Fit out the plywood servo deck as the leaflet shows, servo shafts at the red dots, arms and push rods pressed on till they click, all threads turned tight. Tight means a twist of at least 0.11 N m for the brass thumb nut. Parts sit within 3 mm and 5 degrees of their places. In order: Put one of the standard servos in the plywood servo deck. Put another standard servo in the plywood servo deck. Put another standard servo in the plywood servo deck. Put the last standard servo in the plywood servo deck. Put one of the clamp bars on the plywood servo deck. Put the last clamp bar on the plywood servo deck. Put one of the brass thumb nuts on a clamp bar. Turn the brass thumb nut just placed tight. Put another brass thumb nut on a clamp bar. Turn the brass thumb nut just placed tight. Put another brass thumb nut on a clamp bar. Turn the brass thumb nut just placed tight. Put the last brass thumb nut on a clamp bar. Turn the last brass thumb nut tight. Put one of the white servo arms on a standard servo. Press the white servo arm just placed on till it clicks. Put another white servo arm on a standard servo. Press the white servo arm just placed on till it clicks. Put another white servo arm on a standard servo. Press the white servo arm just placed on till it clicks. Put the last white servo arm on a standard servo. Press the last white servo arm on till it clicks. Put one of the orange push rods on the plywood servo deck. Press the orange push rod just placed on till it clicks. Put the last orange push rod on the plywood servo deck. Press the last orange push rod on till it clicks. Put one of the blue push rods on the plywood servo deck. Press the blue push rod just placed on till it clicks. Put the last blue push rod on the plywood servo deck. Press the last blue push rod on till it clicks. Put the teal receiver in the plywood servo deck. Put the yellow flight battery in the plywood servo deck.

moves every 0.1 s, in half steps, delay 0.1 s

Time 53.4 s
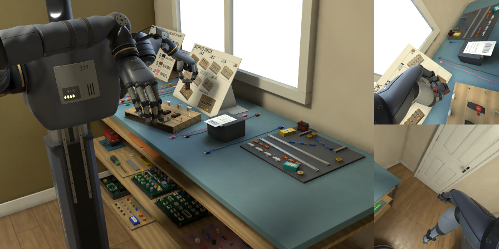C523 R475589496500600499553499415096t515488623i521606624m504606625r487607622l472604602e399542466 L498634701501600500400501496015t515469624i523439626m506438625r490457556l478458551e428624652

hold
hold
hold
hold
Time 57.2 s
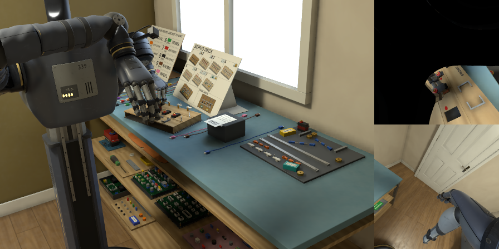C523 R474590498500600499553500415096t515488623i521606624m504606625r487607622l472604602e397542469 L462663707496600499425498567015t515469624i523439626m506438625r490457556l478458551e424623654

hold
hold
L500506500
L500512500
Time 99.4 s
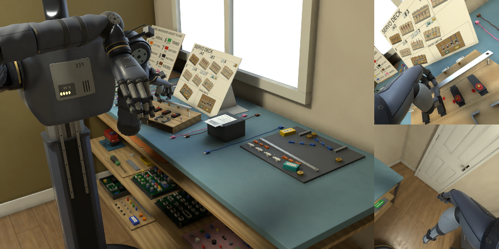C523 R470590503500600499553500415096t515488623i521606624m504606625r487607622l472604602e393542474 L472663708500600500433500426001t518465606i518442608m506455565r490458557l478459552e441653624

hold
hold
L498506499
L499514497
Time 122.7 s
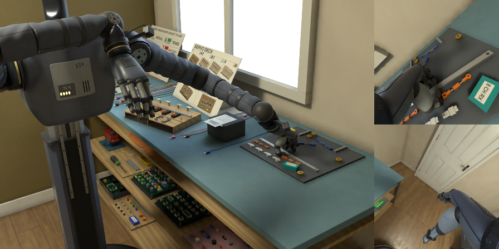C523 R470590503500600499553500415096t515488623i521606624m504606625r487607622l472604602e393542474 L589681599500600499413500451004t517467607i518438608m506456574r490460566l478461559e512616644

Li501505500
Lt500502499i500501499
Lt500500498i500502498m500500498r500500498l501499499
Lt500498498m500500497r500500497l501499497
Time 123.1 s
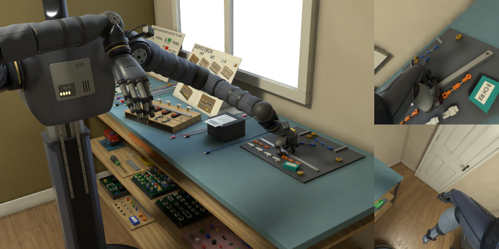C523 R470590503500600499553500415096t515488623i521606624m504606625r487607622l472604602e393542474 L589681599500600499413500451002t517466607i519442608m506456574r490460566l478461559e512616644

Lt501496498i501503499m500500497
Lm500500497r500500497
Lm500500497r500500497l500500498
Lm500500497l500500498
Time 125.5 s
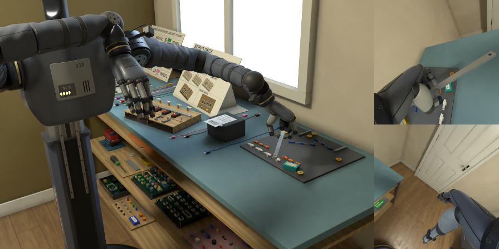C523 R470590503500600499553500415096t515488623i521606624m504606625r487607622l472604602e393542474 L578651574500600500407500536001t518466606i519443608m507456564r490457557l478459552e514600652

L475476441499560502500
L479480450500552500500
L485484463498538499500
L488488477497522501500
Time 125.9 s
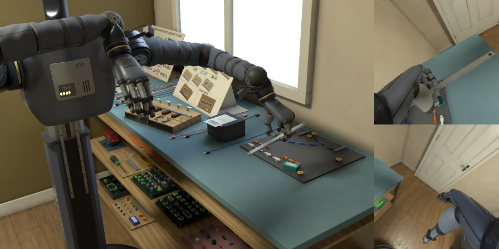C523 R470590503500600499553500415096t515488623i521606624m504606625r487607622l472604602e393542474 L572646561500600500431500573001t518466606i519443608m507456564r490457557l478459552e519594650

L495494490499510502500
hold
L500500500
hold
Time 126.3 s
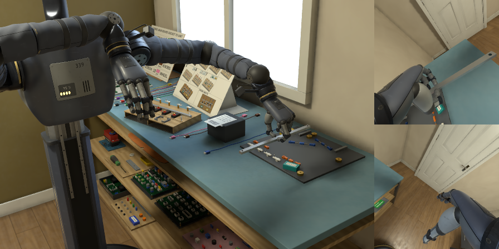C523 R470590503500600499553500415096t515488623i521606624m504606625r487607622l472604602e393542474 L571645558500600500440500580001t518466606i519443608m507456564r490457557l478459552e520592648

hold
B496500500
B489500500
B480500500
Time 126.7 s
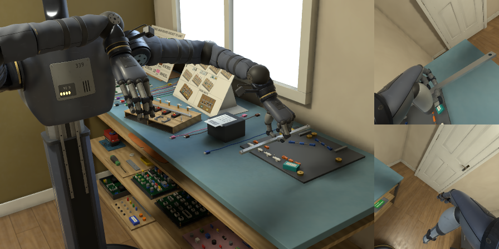C523 R470590503500600500553500415096t515488623i521606624m504606625r487607622l472604602e393542474 L571645558499600500439500580001t518466606i519443608m507456564r490457557l478459552e520592649

B472500501
B465500501
B458500501
B451500500
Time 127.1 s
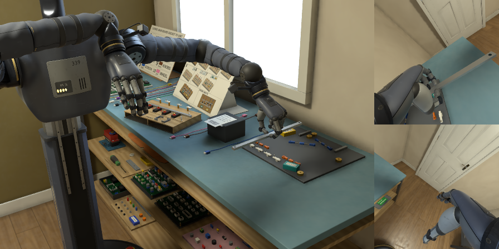C523 R464590513500600500553500415096t515488623i521606624m504606625r487607622l472604602e387542484 L565645567499600500439500579001t518466606i519443608m507456564r490457557l478459552e514592658

Lt501497500i500504498 B445500500
B440500501
B436500501
B432500501
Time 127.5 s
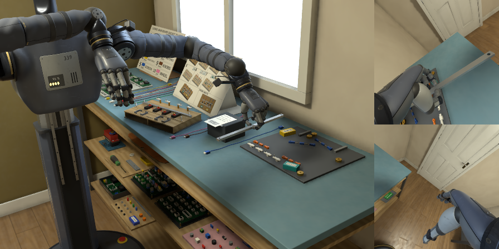C523 R452590532500600500553500415096t515488623i521606624m504606625r487607622l472604602e375542503 L553645587499600500439500579001t518466607i518443608m507456564r490457557l478459552e502592678

B430500501
B428500501
B428500501
B428500501
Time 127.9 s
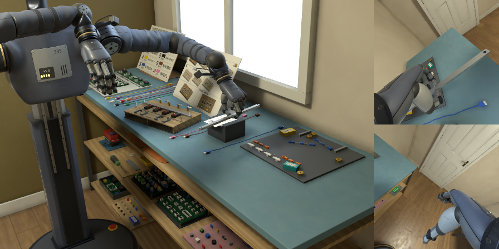C523 R437590558500600499553500415096t515488623i521606624m504606625r487607622l472604602e360542529 L538645613499600500439500579002t518466607i518443608m507456564r490457557l478459552e486592704

B430500501
B432500500
B435500500
B439500500
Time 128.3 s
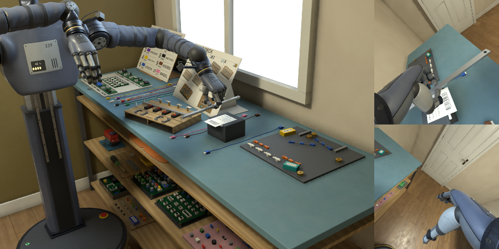C523 R421590584500600499553500415096t515488623i521606624m504606625r487607622l472604602e344542555 L521645639499600499439500579002t518466607i518443608m507456564r490457557l478459552e470592730

B444500501
B449500501
B456500501
B463500500
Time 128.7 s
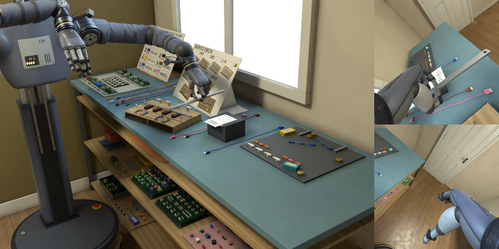C523 R408590605500600499553499415096t515488623i521606624m504606625r487607622l472604602e331542575 L508645661500600499439500579002t518466607i518443608m507456564r490457557l478459552e457592751

B471500500
B478500500
B486500500
hold
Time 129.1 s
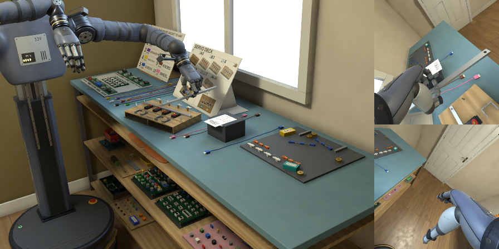C523 R401590617500600499553499415096t515488623i521606624m504606625r487607622l472604602e325542587 L501645672500600499439500579002t518466607i518443608m507456564r490457557l478459552e450592762

hold
hold
hold
hold
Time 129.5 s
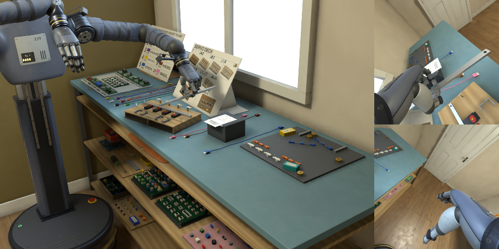C523 R401590617500600499553500415096t515488623i521606624m504606625r487607622l472604602e324542588 L501645673499600500439500579002t518466607i518443608m507456564r490457557l478459552e449592763

hold
L491500506500508500500
L482504510500520500500
L469510521498534499500
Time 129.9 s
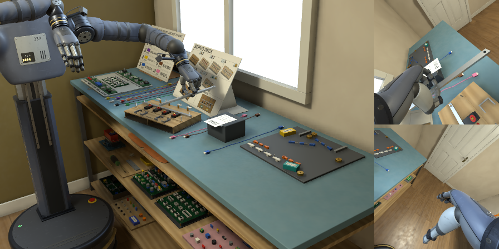C523 R400590617500600499553500415096t515488623i521606624m504606625r487607622l472604602e324542588 L500645673499600500440500580002t518466607i518443608m507456564r490457557l478459552e449593764

L455512529499548497500
L442518537501562498500
L433520541500570500500
L429522544500574500500
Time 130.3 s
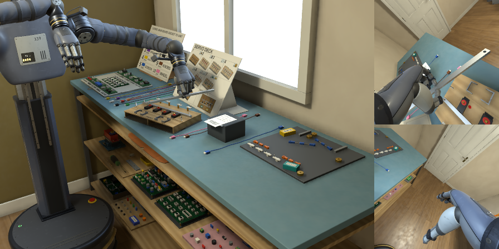C523 R400590617500600499553500415096t515488623i521606624m504606625r487607622l472604602e324542588 L491648679501600500471501596002t518466607i518443608m507456564r490457557l478459552e442601769

L429522544502576501500
L428524545502576501500e484506511
L429524544501574503500e489500510
L436526541501568503500e494498506
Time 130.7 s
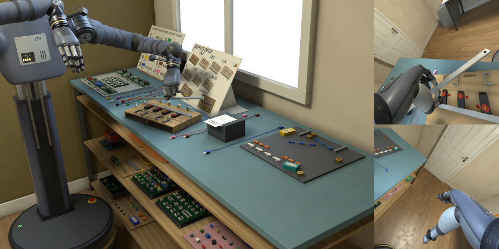C523 R400590617500600499553500415096t515488623i521606624m504606625r487607622l472604602e324542588 L476653689501600499525500597002t518466607i518443608m507456564r490457557l478459552e435605772

L447528533502558501500
L459530524502542501500
L475530515502526501500
L488524509502514501500
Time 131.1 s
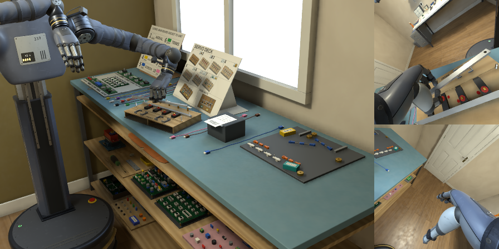C523 R400590617500600499553500415096t515488623i521606624m504606625r487607622l472604602e324542588 L465659696500600499562500578002t518466607i518443608m507456564r490457557l478459552e434605774

L496516502
hold
hold
hold
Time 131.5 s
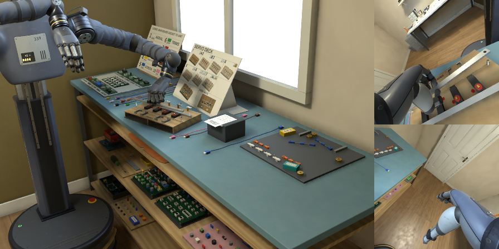C523 R400590617500600499553500415096t515488623i521606624m504606625r487607622l472604602e324542588 L463663697500600500567500574002t518466607i518443608m507456564r490457557l478459552e434606773

hold
Lt500496498
hold
hold
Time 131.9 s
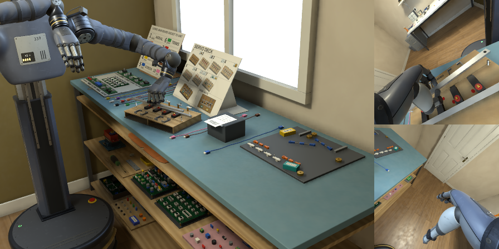C523 R400590617500600499553500415096t515488623i521606624m504606625r487607622l472604602e324542588 L463663697500600500567500574002t518466607i518443608m507456564r490457557l478459552e434606773

L500506500500502500500
L500514500500506500500
L500516500500506500500
L500514500500506500500
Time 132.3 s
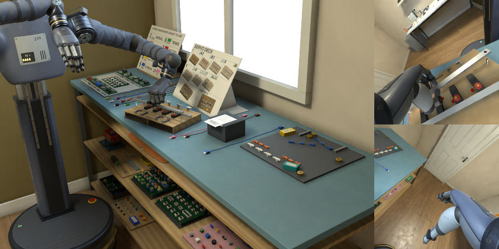C523 R400590617500600499553500415096t515488623i521606624m504606625r487607622l472604602e324542588 L463664697500600500569500573001t518466607i518443608m507456564r490457557l478459552e435606773

L500510500
hold
hold
hold
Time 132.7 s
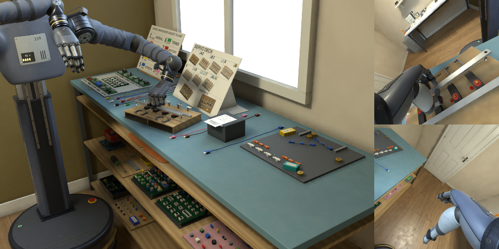C523 R400590617500600499553500415096t515488623i521606624m504606625r487607622l472604602e324542588 L463667697500600500570500571001t518466607i518443608m507456564r490457557l478459552e436606772

hold
L500500500
L500502500
L500506500
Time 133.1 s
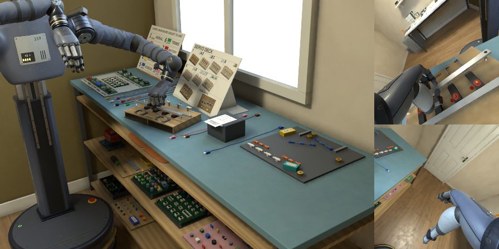C523 R400590617500600499553500415096t515488623i521606624m504606625r487607622l472604602e324542588 L463666697500600500570500571001t518466607i518443608m507456564r490457557l478459552e435606772

L500508500
L498508499
L498506499
L500502500
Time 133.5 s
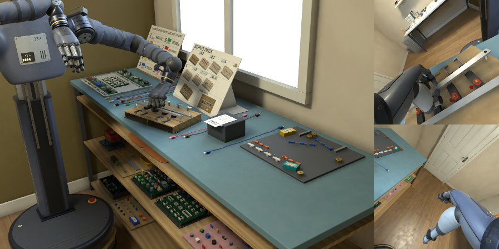C523 R400590617500600499553500415096t515488623i521606624m504606625r487607622l472604602e324542588 L463668697500600500570500571001t518466607i518443608m507456564r490457557l478459552e436606772

hold
hold
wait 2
L498500499
L498504499
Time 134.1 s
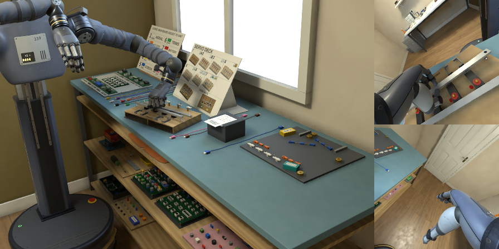C523 R400590617500600499553500415096t515488623i521606624m504606625r487607622l472604602e324542588 L463669697500600500570500571001t518466607i518443608m507456564r490457557l478459552e436606771

L498508499
L497512501e502498501
L497514501
L500514500
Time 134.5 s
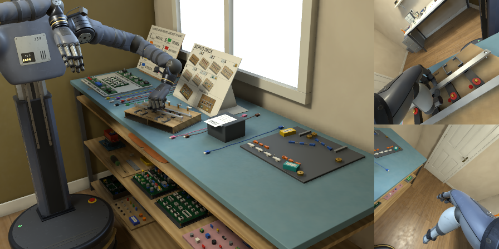C523 R400590617500600499553500415096t515488623i521606624m504606625r487607622l472604602e324542588 L463671697500600500570500571001t518466607i518443608m507456564r490457557l478459552e436607771

L500510500
L498506499
hold
hold
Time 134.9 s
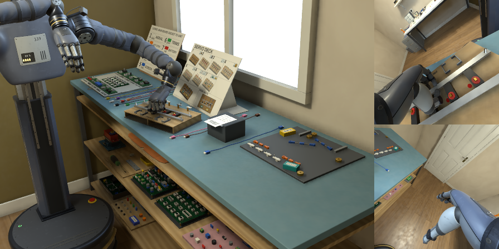C523 R400590617500600499553500415096t515488623i521606624m504606625r487607622l472604602e324542588 L463673697500600500570500571001t518466607i518443608m507456564r490457557l478459552e436607771

hold
hold
hold
hold
hold
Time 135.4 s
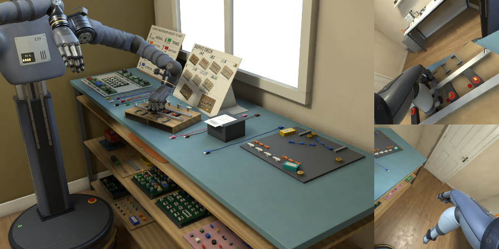C523 R400590617500600499553500415096t515488623i521606624m504606625r487607622l472604602e324542588 L463673697500600500570500571001t518466607i518443608m507456564r490457557l478459552e436607771

hold
hold
Lt500497498
L500500500t500499499i501502499
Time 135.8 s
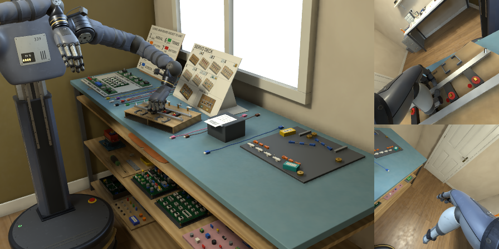C523 R400590617500600499553500415096t515488623i521606624m504606625r487607622l472604602e324542588 L463673697500600500570500571001t518466607i518443608m507456564r490457557l478459552e436607771

Lt500501500i500499500
Lt500502500i500498500
Lt500503501i499497500
Lt500504501i499496500
Lt500504500i499494500m500501503r500501502l500500502
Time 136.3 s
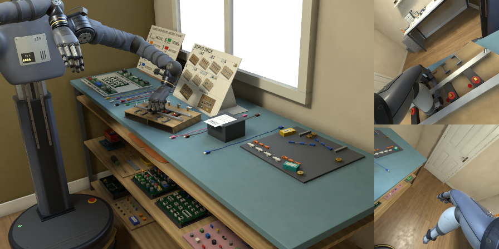C523 R400590617500600499553500415096t515488623i521606624m504606625r487607622l472604602e324542588 L463673697500600500570500571005t518468607i518441608m507456564r490457557l478459552e436607771

Lt500501499m500501506r500500504l500501504
Lm500501507r500500504l500501503
Lm500500506r500500504
Lm500500504l500500502
